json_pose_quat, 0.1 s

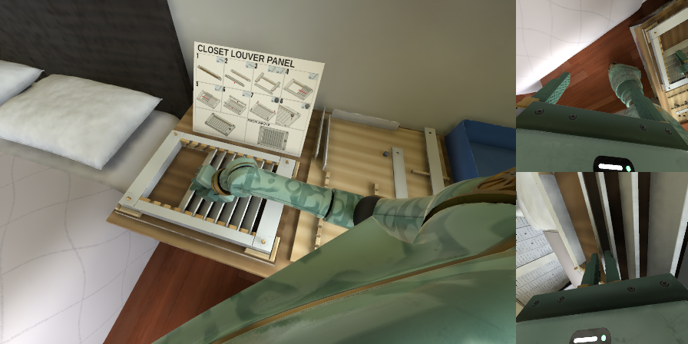R 480 -22 835, 54 52 -67, -48 -47 -74, 12. L 392 413 1248, 0 0 -100, 0 -100 0, 110. Base. Head -28 56. Camera 118 -33 1394, 49 -26 -83, -47 -88 0
{"right": {"position": [0.480, -0.022, 0.835], "rotation": [0.374, -0.842, 0.354, -0.161], "gripper": 0.012}, "left": {"position": [0.392, 0.413, 1.248], "rotation": [0.001, -1.000, 0.000, 0.001], "gripper": 0.110}, "base": [0.000, 0.000, 0.000], "head": [-0.488, 0.978]}

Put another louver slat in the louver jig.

{"right": {"position": [0.475, -0.027, 0.841]}}
